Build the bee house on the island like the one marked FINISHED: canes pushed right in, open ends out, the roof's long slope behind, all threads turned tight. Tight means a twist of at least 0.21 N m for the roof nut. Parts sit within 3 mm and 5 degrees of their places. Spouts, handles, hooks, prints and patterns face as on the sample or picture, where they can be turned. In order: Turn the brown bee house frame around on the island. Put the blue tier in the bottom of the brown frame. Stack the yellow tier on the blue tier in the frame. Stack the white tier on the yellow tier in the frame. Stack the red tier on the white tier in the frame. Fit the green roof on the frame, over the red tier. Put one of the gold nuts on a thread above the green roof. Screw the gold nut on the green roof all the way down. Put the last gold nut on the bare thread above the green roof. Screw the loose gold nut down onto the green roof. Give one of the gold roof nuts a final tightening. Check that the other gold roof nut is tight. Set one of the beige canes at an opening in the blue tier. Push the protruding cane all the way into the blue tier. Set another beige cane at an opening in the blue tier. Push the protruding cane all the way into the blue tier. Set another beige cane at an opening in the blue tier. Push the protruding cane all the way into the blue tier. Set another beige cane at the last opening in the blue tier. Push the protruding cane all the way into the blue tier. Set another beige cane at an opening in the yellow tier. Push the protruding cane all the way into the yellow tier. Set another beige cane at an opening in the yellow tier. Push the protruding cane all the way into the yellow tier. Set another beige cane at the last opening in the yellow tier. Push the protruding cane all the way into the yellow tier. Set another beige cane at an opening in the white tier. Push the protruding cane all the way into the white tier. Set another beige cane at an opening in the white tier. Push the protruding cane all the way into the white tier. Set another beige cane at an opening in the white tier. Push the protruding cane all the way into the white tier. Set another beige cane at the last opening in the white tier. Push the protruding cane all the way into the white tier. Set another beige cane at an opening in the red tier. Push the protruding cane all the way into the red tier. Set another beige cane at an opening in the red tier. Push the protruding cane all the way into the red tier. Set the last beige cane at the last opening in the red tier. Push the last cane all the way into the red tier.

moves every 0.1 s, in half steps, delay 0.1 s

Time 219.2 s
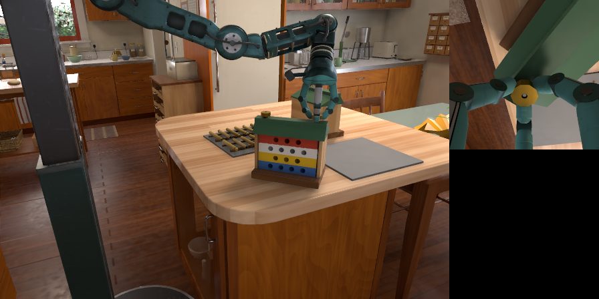C521 R570561474499600499531501595023t500481651i517510651m483510651e510508488

Rt499515493i480494490m521486487
R502500500502496500500t499508497i489497496m511492495
R502498500502488500500t500500499i499500500m501500500
R502496500500464498500t500499500i501500500m499500500
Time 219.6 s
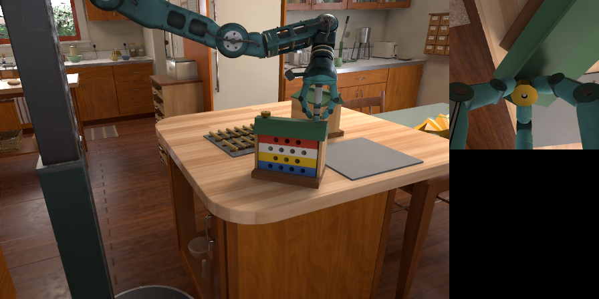C521 R570561474499600500529500596024t500481651i518510651m483510652e510509488

R502498500500428498500t500499500i501501500m499501500
R500498502500406500500t500499500i501501499m498501499
R498500502500398500500t500499499
R498500500500398500500
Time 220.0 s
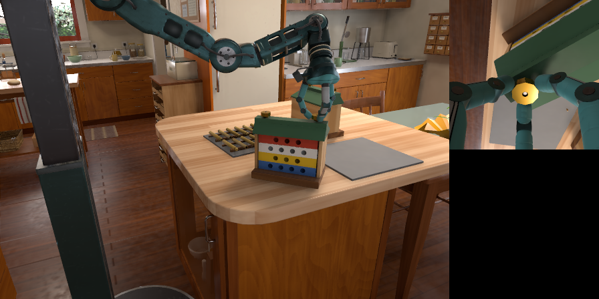C521 R570560475500600500475499597028t500478652i520511651m481511651e502523487

R498500498500398500500t500499499
R500500498500398500500
R500500498500398500500
R500500498500422498500t500499501i501500501m499501501
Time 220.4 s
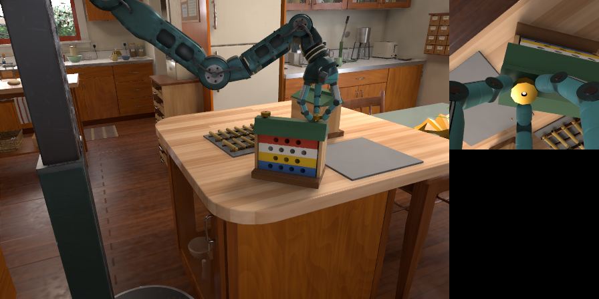C521 R570560475499600500414499552030t500477651i520512651m480512651e496531483

R500500498500462498500t500498501i501501501m498501501
hold
Ri501501501
Rt500499501
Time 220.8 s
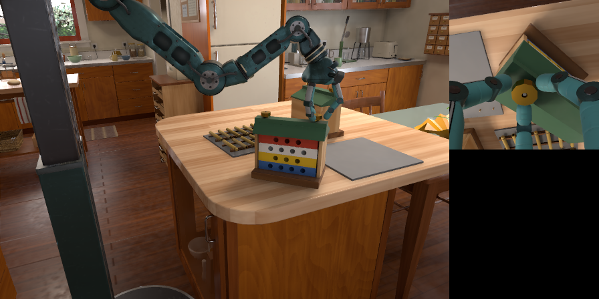C521 R570560474500600500404500527033t500475651i521512652m479512652e494533481

Rt500503501i497498501m503498501
R498502500500506502500
R498502500500510502500t500504500i496498500m504498500
R500500502500510500500t500504499i495497498m505497498
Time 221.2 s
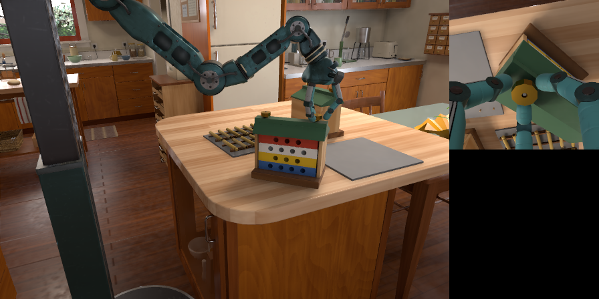C521 R570561474499600500405499530029t500478652i519511653m480511653e495532482

R500500502500530500500t500509496i488493494m512493494
R500500500500566500500t500507497i490494495m510494495
R502500500500590500500t500507497
R502500500500598500500t500508497i490494495m510494495
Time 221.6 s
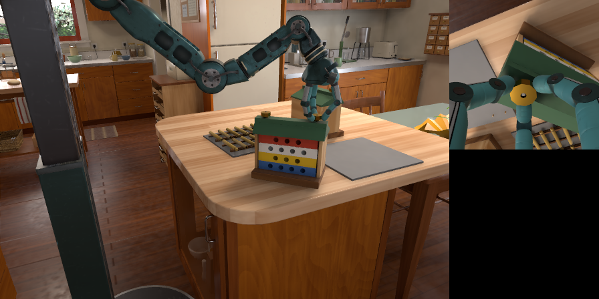C521 R570561474499600500421499561024t500480652i517510652m482510652e497530485

R502500500500600500500t500510496i487493494m512493494
R502498500498600500500t500511496i486492493m514492493
R502498500498600500500t500512495i485491492m515491492
R502498500500600500500
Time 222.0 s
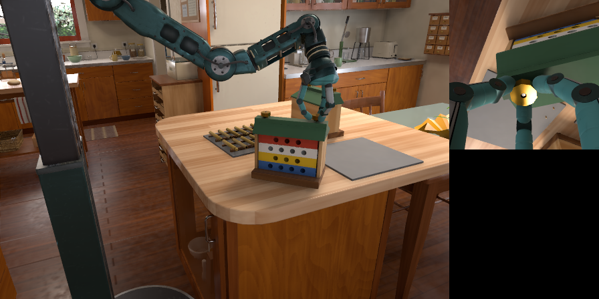C521 R570561475500600500483500598024t500480652i517510652m483510652e505519488

R502498498500578500500t500511495i486492493m513492493
R500498498500538502500t500510496m512493494
R500498498500510500500i487492494
Rt500509496i488493494m511493495
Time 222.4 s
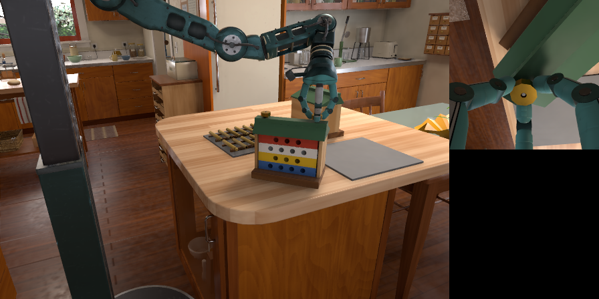C521 R570561475500600500527500596024t500480652i517510652m483510652e510510488

hold
R500498498500496500500t500505498i494496497m506497497
R500498498500488500500t500500501i499500500m501500500
R502498498502464500500t500499500i501500500m499500500
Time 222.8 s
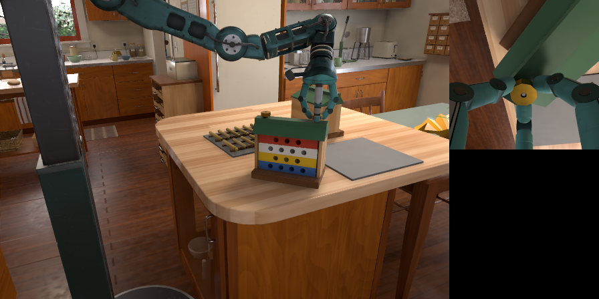C521 R570561475500600499526501597025t500480652i518510652m482510652e509511488

R502498500502430500500t500498500i501501500m499501500
R500500500502408500500t500498499i501501499m498501499
R498500500500400500500t500498499i501501499m497502499
R498500500500400500500t500497500i502501500
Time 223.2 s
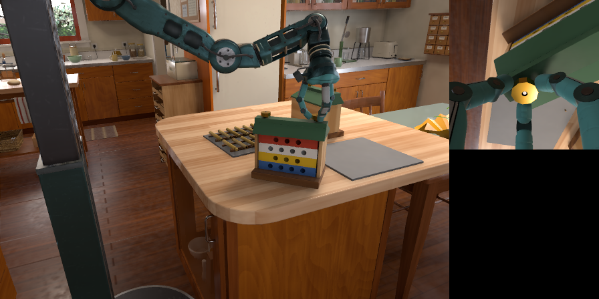C521 R570560474500600501473499596029t500477652i520511652m481511652e502524487

R498502500500400500500t500498500m498501500
R500502498500400500500i502501500m499501501
R500500498500400500500t500499500m499501501
R500498498500422498500
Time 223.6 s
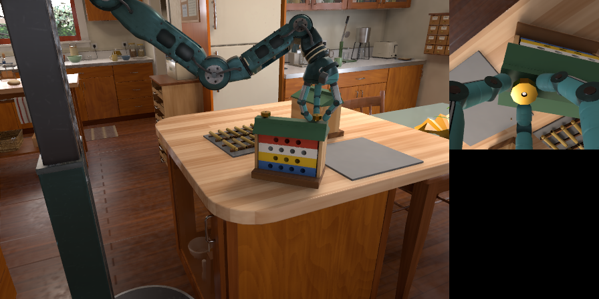C521 R570561475499600500414499551034t500475652i522513652m478513652e496531483

R500500498500462498500
hold
hold
hold
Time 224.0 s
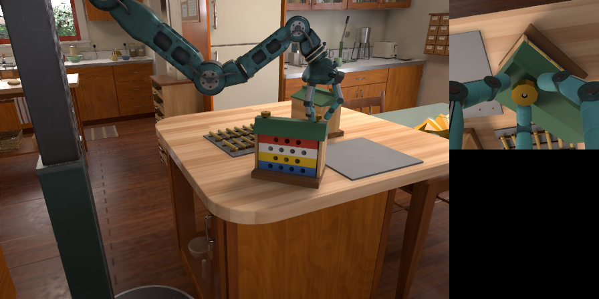C521 R570561474500600500404500527035t500474652i522513652m478513652e495533481

R498500502500504500500t500504500i496498500m504498500
R498502500500508500500
R500502500500510500500t500504500m504498500
R500500500500516502500i498499499m503498499
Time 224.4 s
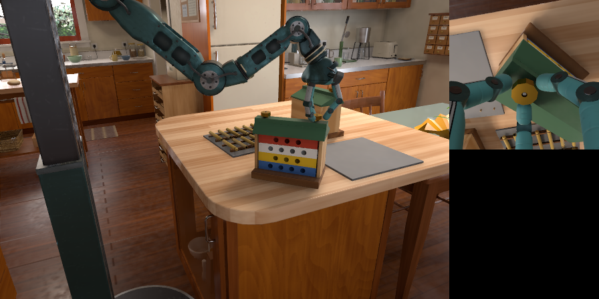C521 R570561474500600500405500531029t500478652i520511652m480511652e494533482

R500500500500548502500t500508496i489494494m512493494
R500500500500582500500t500515493i481489490m520489489
R500500500500596500500t500512495i486492493m516491492
R502498500500598500500t500514494i484491492m518489490
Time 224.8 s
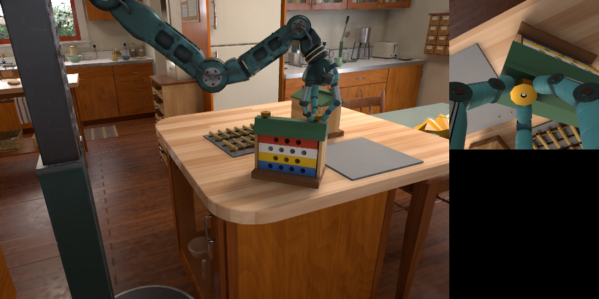C521 R570561475499600501427499568024t500480651i517510651m482510651e498529485

R500498500498600500500t500516492i481489489m521488487
R500498500498600500500t500517491i479488487m522487486
R500498500500600500500t500518491m523487486
R500498498500594500500t500517491
